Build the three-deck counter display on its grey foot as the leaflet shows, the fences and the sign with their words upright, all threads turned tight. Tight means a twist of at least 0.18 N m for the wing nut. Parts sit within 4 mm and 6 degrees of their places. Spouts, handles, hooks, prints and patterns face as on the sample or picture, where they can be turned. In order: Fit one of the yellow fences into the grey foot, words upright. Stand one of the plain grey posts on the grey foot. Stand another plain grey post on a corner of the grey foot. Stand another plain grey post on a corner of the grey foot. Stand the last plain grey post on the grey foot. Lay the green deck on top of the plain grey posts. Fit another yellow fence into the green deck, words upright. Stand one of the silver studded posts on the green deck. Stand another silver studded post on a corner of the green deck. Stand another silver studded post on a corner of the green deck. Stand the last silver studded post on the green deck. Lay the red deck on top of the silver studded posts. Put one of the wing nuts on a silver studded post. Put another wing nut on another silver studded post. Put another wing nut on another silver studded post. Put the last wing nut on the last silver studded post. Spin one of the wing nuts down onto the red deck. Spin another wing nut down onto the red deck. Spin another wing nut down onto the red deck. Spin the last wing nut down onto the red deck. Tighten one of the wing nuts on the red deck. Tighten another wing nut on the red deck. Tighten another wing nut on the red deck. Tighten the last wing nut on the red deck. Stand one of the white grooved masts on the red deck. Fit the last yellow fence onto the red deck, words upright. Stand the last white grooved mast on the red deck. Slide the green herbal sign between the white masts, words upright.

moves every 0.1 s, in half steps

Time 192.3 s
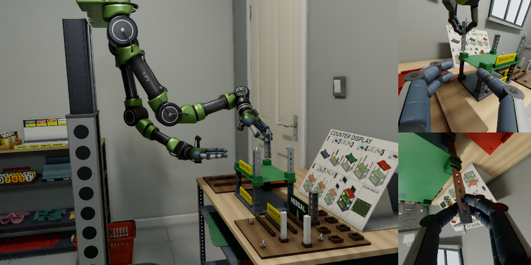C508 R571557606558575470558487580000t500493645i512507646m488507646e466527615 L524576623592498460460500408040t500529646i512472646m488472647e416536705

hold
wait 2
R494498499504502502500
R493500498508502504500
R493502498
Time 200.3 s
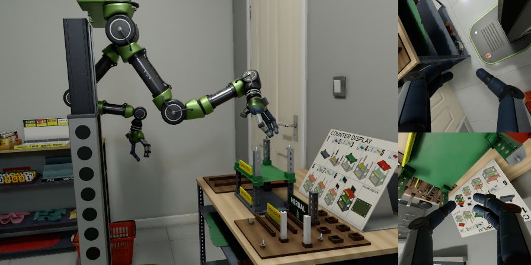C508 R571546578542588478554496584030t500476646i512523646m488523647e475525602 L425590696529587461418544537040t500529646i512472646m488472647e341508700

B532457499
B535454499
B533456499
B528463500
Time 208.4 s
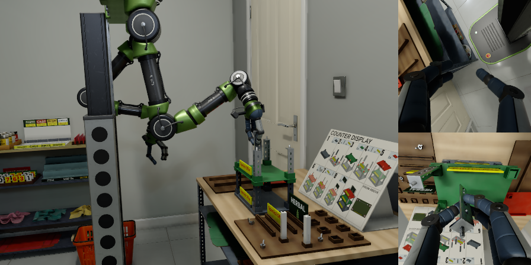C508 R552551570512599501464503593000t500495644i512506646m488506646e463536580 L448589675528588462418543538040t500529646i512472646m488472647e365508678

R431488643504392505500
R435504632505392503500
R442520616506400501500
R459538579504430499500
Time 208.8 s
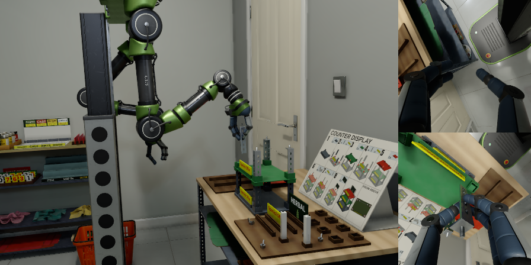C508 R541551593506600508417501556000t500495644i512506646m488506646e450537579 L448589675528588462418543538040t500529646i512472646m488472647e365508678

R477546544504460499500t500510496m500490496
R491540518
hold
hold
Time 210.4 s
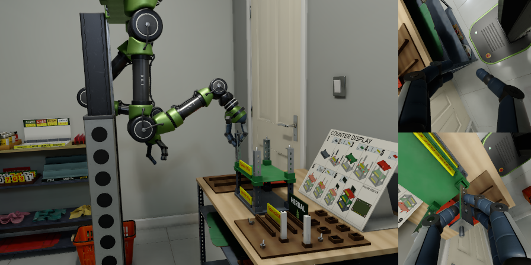C508 R538558599505599511409500541000t500495645i512506646m488506646e444537577 L448589675528588462418543538040t500529646i512472646m488472647e365508678

R500508497504514505500
R500510497503514507500
R500510497502510506500
R502510499
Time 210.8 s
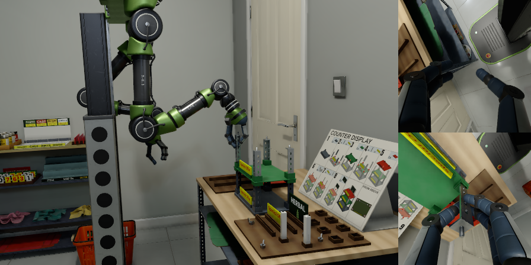C508 R538560598502599512412496548000t500495645i512506646m488506646e445537577 L448589675528588462418543538040t500529646i512472646m488472647e365508678

R500510500
R500512500
R500514500
R500514500
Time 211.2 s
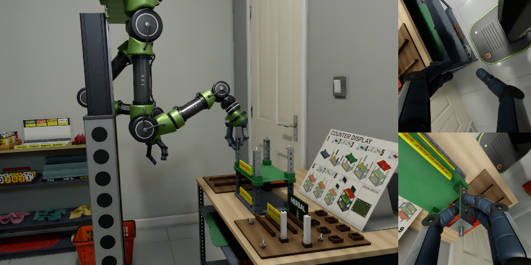C508 R538562598502599512413495548000t500495645i512506646m488506646e445537577 L448589675528588462418543538040t500529646i512472646m488472647e365508678

R499514498
R499514498
R499514498
R500514500
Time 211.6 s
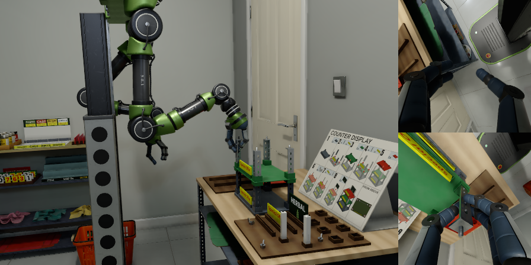C508 R538564598502599512412495548000t500495645i512506646m488506646e444537577 L448589675528588462418543538040t500529646i512472646m488472647e365508678

R498514501
hold
hold
hold
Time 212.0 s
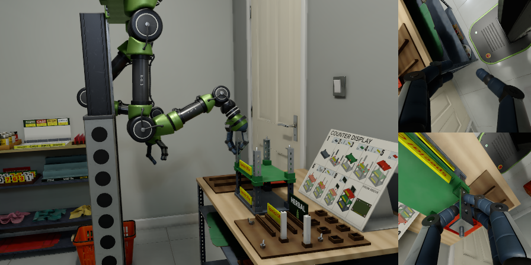C508 R538566598502599512412496548000t500494645i512507646m488507647e443537577 L448589675528588462418543538040t500529646i512472646m488472647e365508678

Rt500508496i500493497m500491496
Rt500503499i500497499m500496499
Rt500499500i500501500m500501500
Rt500498500i500502500m500502500
R500502500t500497500i500503500m500503500
Rt500496500i500504500m500504500
Rt500488500i500511500m500511500
Rt500483500i500514500m500515499
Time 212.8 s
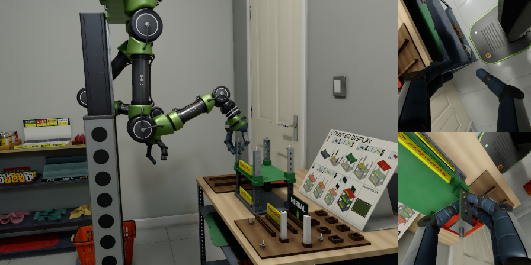C508 R538566598502599512412495548010t500486645i512514646m488513647e443537577 L448589675528588462418543538040t500529646i512472646m488472647e365508678

Rt500487500m500512500
hold
hold
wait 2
R505500496
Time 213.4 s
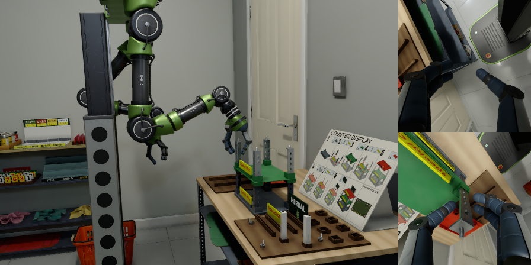C508 R538566598502599512412495548030t500476645i512523646m488523647e443537577 L448589675528588462418543538040t500529646i512472646m488472647e365508678

R509500492
R512500490
R512498490
R508482494
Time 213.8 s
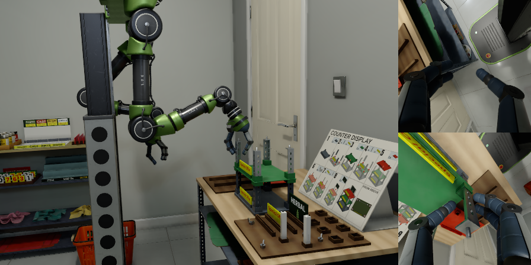C508 R540566597502599513413495548030t500476645i512523646m488523647e444537577 L448589675528588462418543538040t500529646i512472646m488472647e365508678

R505462496
R502436499
R500420500
R500420500
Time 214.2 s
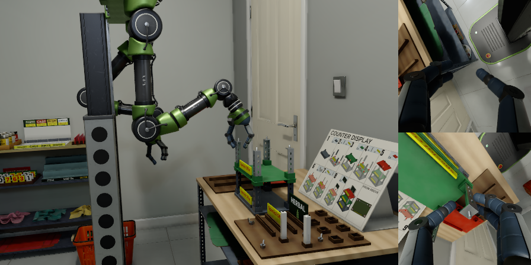C508 R540558597502599513412496548030t500476645i512523646m488523647e448537578 L448589675528588462418543538040t500529646i512472646m488472647e365508678

R500430500
R499454498
hold
hold
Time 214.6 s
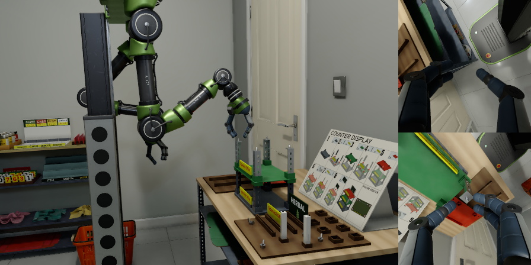C508 R540549597502599513412496548030t500476645i512523646m488523647e453537579 L448589675528588462418543538040t500529646i512472646m488472647e365508678

hold
hold
R500492500e500492500 L499492498e500492500
R500476500e500476500 L500476500e500476500
R500458500e500460500 L500458500e500458500
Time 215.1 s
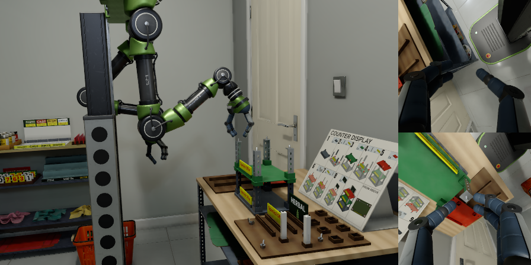C508 R540548597502599512412495548030t500476645i512523646m488523647e453536580 L448589675528588461418543538040t500529646i512472646m488472647e365507678

R498448501e500448500 L498448501e500448500
R498452501e497450500 L497452500e500450500
R498466501e497464500 L497466500e500464500
hold
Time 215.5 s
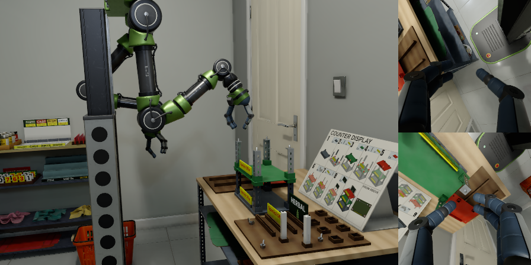C508 R540539597502599512412496548030t500476645i512523646m488523647e453528579 L447580675528588462418543538040t500529646i512472646m488472647e365499678

R500494500 L500494500
hold
hold
hold
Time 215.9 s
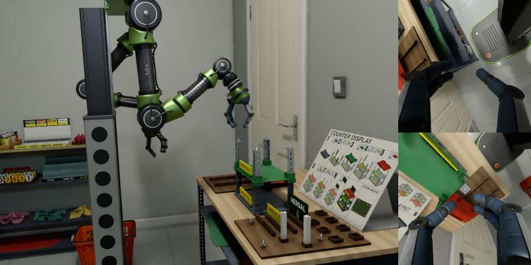C508 R540539597502599512412495548030t500476645i512523646m488523647e453527580 L448580675528588462418543538040t500529646i512472646m488472647e365498678

R506514511504508502500
R513534526507518505500
R523562548508532509500
R533584566510544512500
